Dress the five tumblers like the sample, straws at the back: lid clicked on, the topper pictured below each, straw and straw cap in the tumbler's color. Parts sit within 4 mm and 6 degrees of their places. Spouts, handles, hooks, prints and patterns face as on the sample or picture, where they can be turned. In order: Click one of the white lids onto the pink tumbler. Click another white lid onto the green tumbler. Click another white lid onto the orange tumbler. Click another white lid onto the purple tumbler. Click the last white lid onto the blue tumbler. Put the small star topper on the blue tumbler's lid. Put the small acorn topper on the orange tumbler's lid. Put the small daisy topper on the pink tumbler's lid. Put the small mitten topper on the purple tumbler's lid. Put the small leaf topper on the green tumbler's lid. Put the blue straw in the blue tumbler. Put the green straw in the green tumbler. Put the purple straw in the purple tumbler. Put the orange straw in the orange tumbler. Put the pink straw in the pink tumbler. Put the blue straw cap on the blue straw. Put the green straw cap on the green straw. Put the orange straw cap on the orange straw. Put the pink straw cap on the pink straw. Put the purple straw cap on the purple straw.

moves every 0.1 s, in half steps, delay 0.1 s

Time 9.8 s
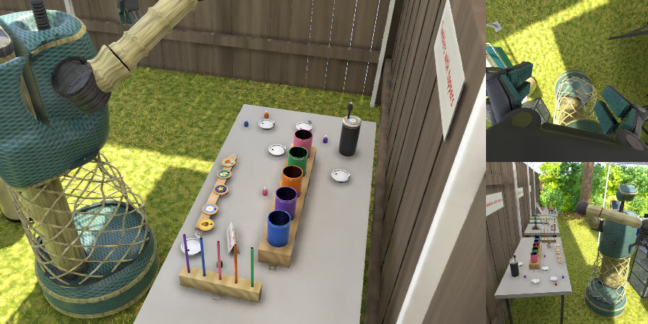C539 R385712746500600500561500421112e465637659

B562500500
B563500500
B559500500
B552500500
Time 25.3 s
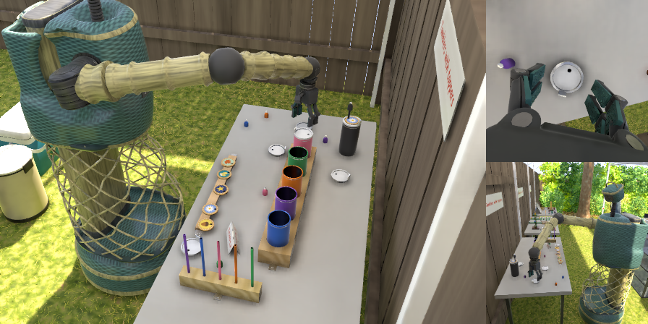C539 R568778662500600500439500579082e490675581

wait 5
R500508498
R500516500
R500526500
R500532502
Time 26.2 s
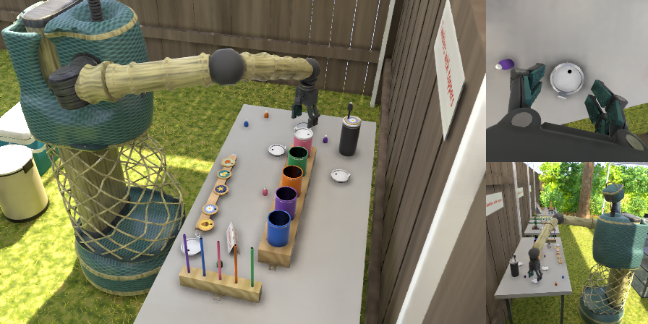C539 R568780662500600500439500579082e491677581

R500528502
R500518500
hold
hold
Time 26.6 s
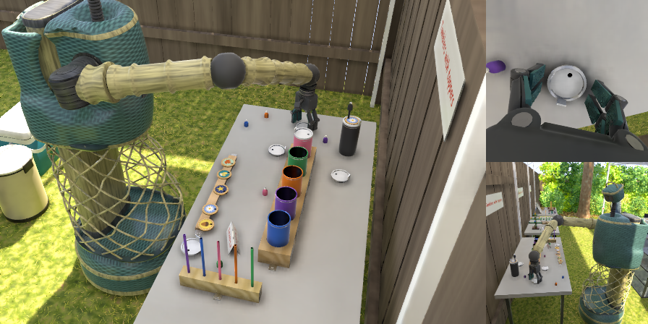C539 R568785662500600500439500579082e491680582

R500500500500500500475
hold
hold
hold
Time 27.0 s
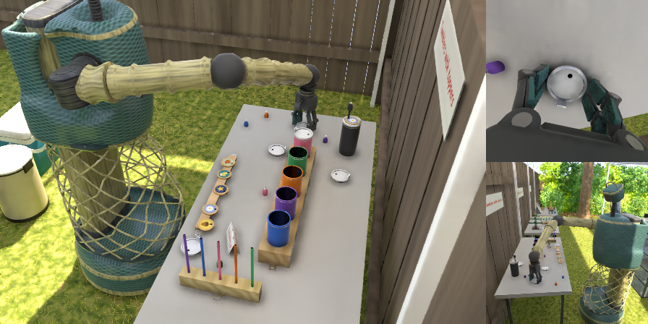C539 R568786662500600500439500579066e491680582

hold
hold
R498490500
R498478498500498500500
R498460490500488500500
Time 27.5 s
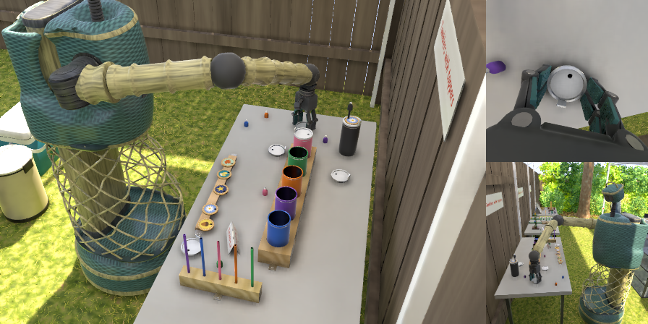C539 R567784662500600500438500579065e491680582

R497444480500476500500
R495426462500462500500
R490416444500450502500
R488410428500438502500
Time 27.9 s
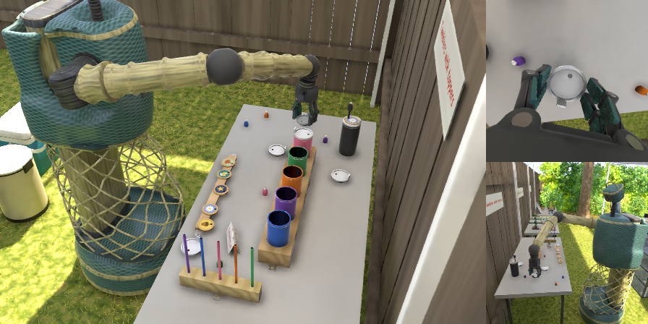C539 R567771655501600500422501563065e489673575

R487408418500430502500e469452417
R487410412498428502500
R487412410498426502500
R485422403498424502500
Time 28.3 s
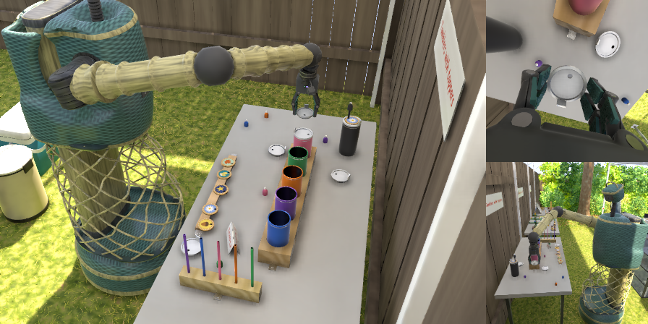C539 R564751637501600500401501515065e483663558

R483434397500424502500
R484452391500426502500
R484468383498426502500
R482484375498426502500
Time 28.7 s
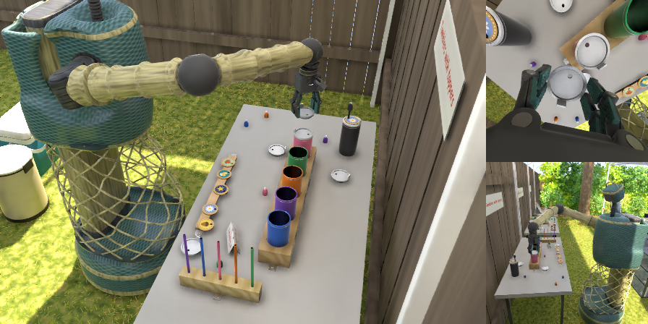C539 R560738614501600500409501459065e473659538

R482496375500428502500
R482502379500428502500
R484504387498430500500
R485508409498440500500
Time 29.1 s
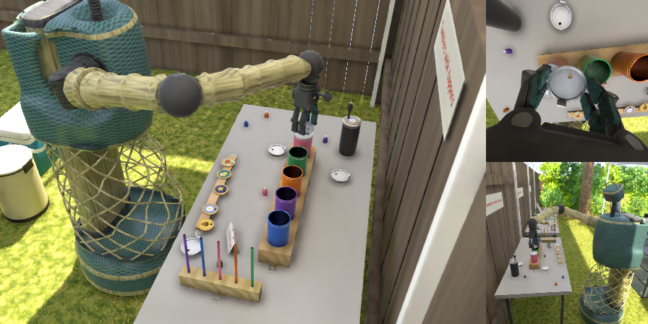C539 R556737587500600501444501417065e462663518

R488510432498454500500
R493510460500468502500
R497508480500482502500
R500506492498492500500
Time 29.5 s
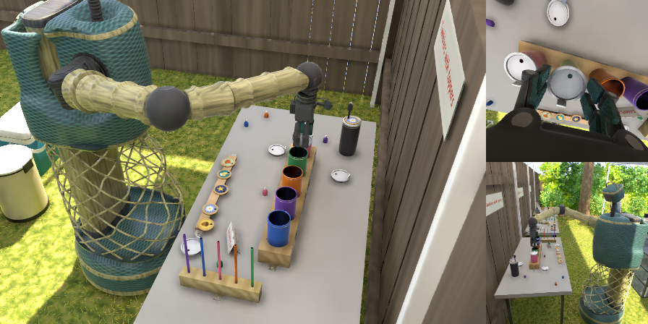C539 R554739574500600501473501404065e455667508

R500502498
R500500502
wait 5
R500498502
hold
hold
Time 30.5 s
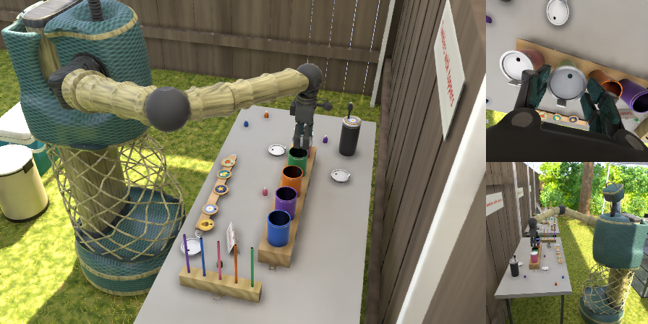C539 R554740574500600500475500403065e455667508

R500500502
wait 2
R496508500
R492518500
R488528500
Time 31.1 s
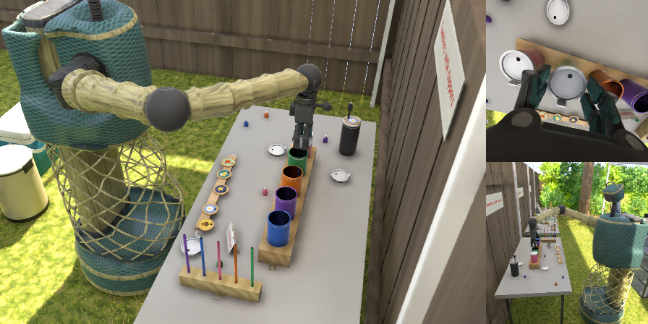C539 R554741574500600500475500403065e455667508

R486536500
R490534500
R496526500
R498520502
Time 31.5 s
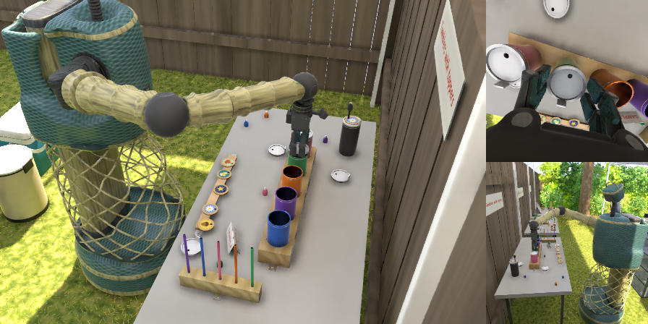C539 R551748574500600500475500403065e455670506

R498518502
R500516500
R500514500
hold
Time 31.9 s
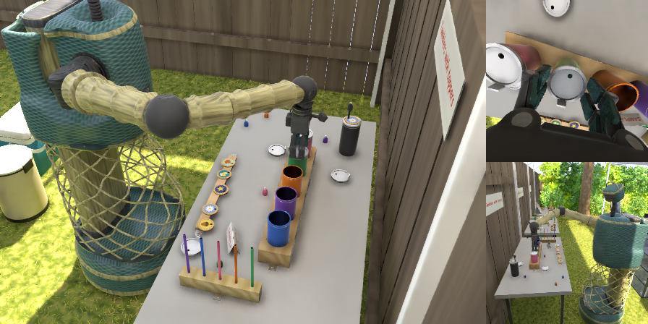C539 R551751574500600500475500403065e455672506

hold
R500508500
R500502500500500500517
hold
R500500502
hold
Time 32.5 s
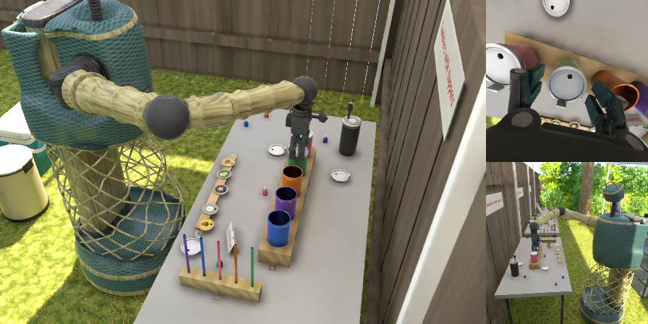C539 R551751574500600500475500403082e455672505

hold
hold
R500492500
R498480500
R498466506
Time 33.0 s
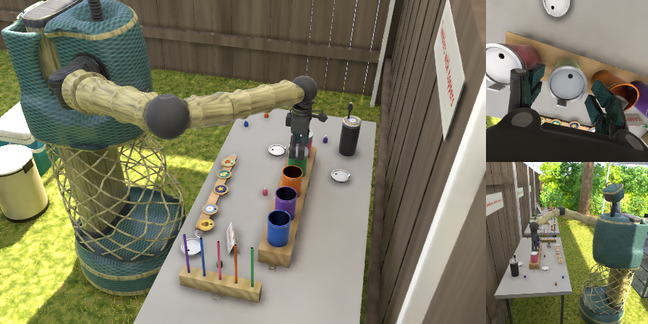C539 R551750574500600500475500403082e455671506

R495458516
R489458536500498500500
R482462557500496500500
R477474581500496500500
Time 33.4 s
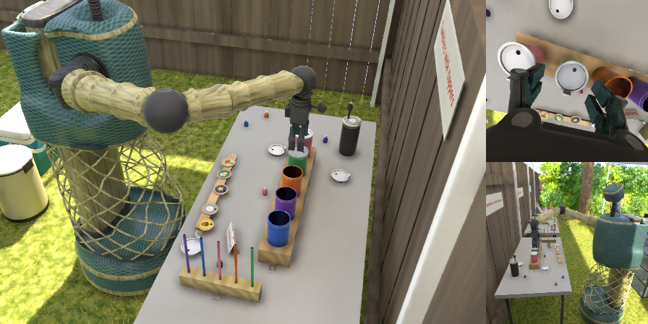C539 R550742577500600500475500403082e454667507

R471488599500496502500
R466500611500494502500
R466508611500494500500
R469526599500494500500
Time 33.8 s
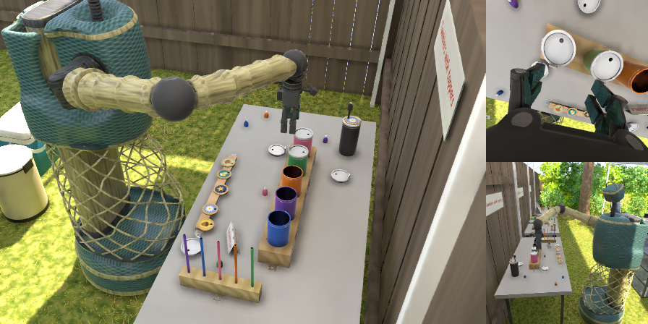C539 R544739598500600500479500402082e460663515

R475546583500494500500
R482572561502494500500
R487590542502494500500
R491604526502494500500
